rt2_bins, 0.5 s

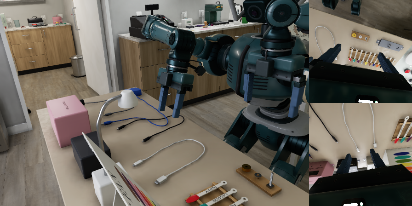R 468 -1 164, 29 2 -96, -8 100 0, 56. L 340 241 231, 0 0 -100, 0 100 0, 110. Base. Camera 858 565 484, -48 -79 -39, -84 54 -6

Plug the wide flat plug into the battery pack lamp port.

0 176 181 78 130 90 138 177 128 128 128 128 128 128 0 128 128 128
